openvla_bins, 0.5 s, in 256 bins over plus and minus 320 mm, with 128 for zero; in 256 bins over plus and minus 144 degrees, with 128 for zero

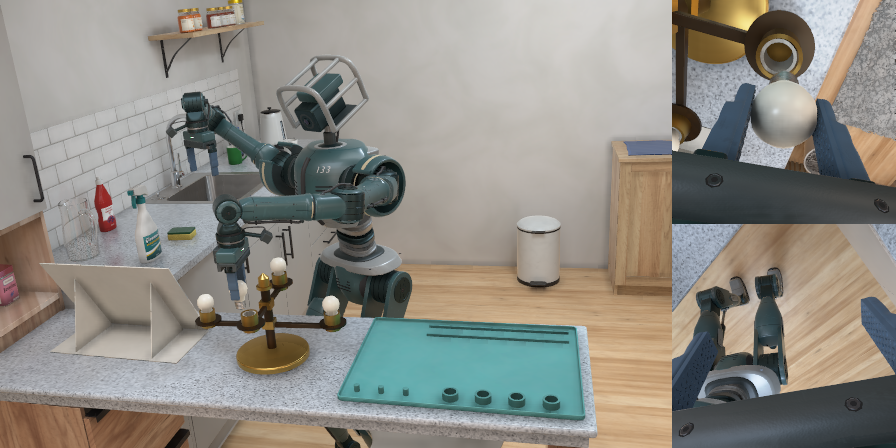R -411 -169 2145, 9 94 32, -69 -17 70, 110. L -237 162 1676, 8 94 33, -18 34 -93, 43. Base. Camera 920, -9 -94 -32

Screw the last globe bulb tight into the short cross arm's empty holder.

128 128 128 128 128 128 255 134 132 131 128 128 128 92 128 128 128
